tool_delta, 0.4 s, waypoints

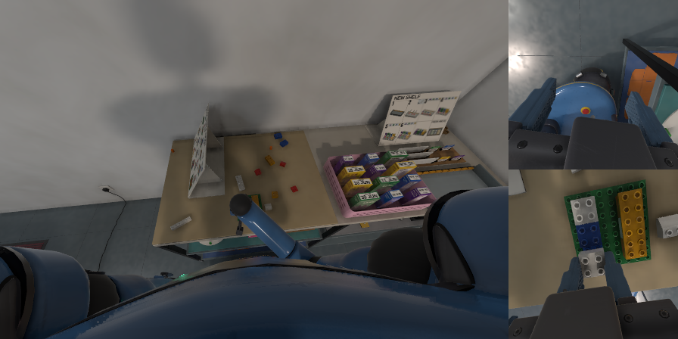R -52 758 269, -3 97 26, 99 0 12, 30. L -460 1080 -31, 0 100 0, 6 0 100, 94. Base. Camera 1681, 0 84 55, 100 0 0

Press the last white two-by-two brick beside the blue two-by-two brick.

R496500516501500500489 L500500500 B500500500
